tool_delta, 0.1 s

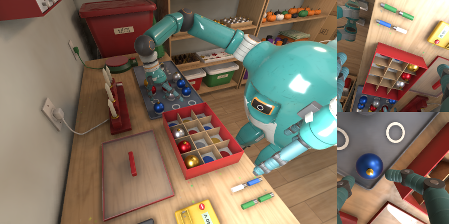R -38 436 545, 23 97 -8, 87 -24 -43, 98, tips 0 -66 146, 12 -2 138, -12 101 130. L 237 313 194, -16 97 21, -80 -1 -60, 126, tips 0 75 145, 12 -74 147, -12 -74 147. Base. Camera 534, -2 69 72, 100 4 0

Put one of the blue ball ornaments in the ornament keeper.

R501496507501500500499t500500500i500500500m500500500 L500500499 B500500500
